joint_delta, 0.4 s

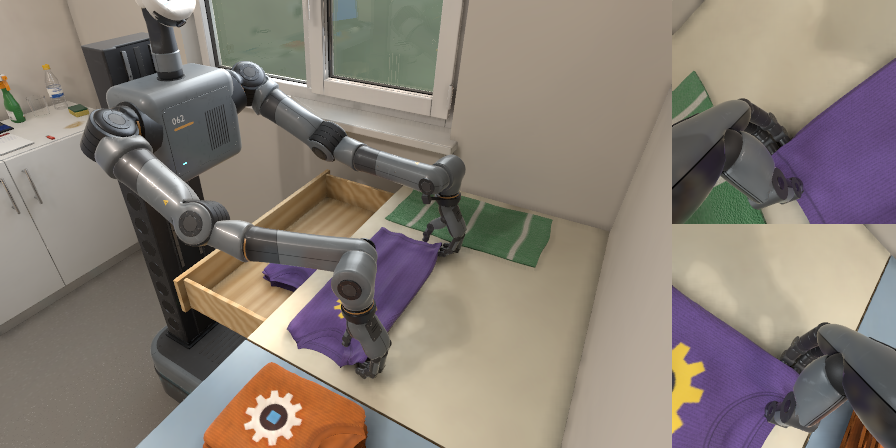R joints 59 12 -20 40 29 -84 18, 695 -174 163, -48 1 -88, 88 0 -48, 38, tips 17 20 124, 26 74 124, 6 74 125, -15 74 121. L joints 56 18 -14 41 27 -85 11, 691 254 164, -48 -1 -88, -88 -1 48, 38, tips 17 -20 123, 26 -74 125, 6 -74 124, -15 -74 121. Torso joints 602. Base. Camera 997 -703 911, -45 69 -57, 84 54 -2

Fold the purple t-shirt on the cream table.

R433514505613456539524516t500492500i501508500m500508500r499509500 L441506507598468548515516t500508500i501492500m500492500r499491500 B500500500
